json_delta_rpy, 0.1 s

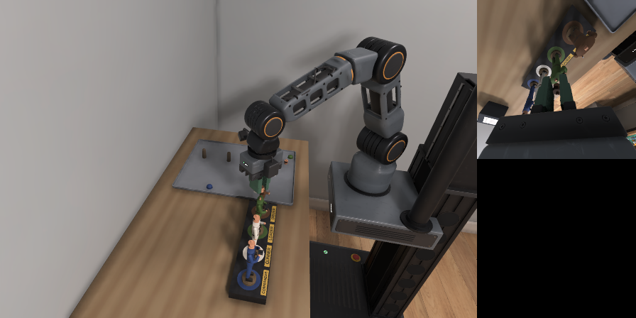R 415 303 190, -1 0 -100, -67 -75 1, 14. Base. Camera 361 884 683, 15 -80 -58, -98 -21 3

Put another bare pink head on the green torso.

{"arm": {"position": {"x": 0.5, "y": -0.1, "z": -3.4}, "grip": 0.00}}
